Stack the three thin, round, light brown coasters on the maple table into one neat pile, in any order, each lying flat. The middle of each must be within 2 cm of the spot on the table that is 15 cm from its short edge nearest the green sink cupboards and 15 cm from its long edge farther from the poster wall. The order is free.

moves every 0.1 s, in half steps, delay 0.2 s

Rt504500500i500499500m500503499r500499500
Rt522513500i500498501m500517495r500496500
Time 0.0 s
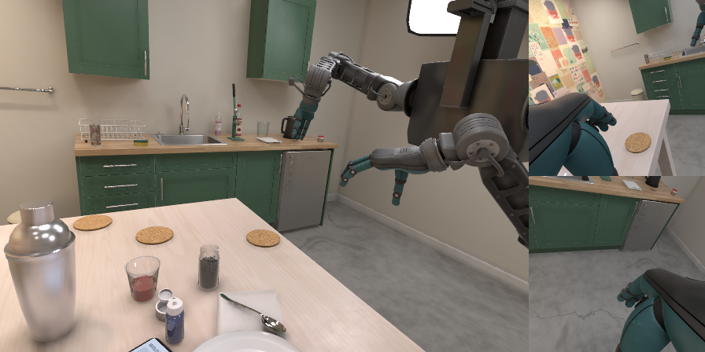C516 R532541527473595483517522596096t515488623i521606624m504606625r487607622e577472590 L565552405484591539590529468096t515512623i521394624m504394625r487393622e664571382

Rt521522501m500517495
Rt515539500m500513496r500498500
Rt507541496m500508498
Rt504543488m500506498
Rt501541480m500506498
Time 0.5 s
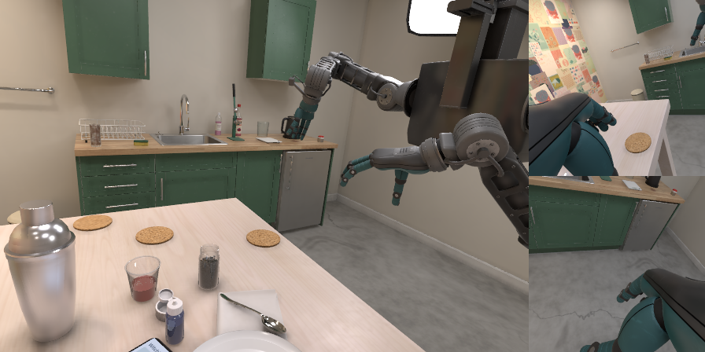C516 R532541527473595483517522596073t538527624i521604625m504626620r488603622e577472590 L565552405484591539590529468096t515512623i521394624m504394625r487393622e664571382

Rt498537474
Rt497528476
Rt497517482
Rt501508489
Rt509504490
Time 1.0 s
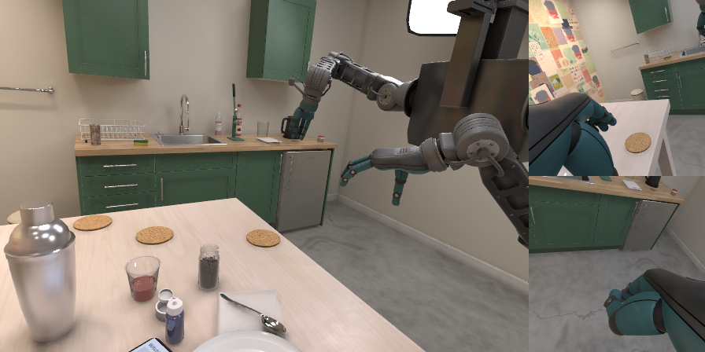C516 R532541527473595483517522596022t539581591i521604625m504632618r488603622e577472590 L565552405484591539590529468096t515512623i521394624m504394625r487393622e664571382

Rt511503491
Rt510504490
Rt506504491 L508488498
Rt504503494 L520468499
Rt502502496 L532446497
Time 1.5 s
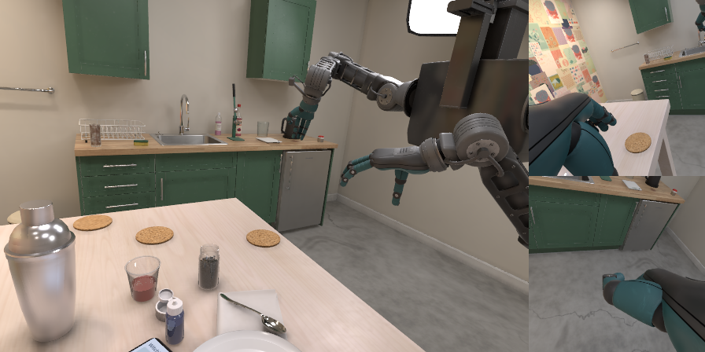C516 R532541527473595483517522596015t552587575i521604625m504632618r488603622e577472590 L565552405485591539590529468096t515512623i521394624m504394625r487393622e664571381

L540432496
L544424494
L546424494
L540436496e481482481
L532450497e481486487
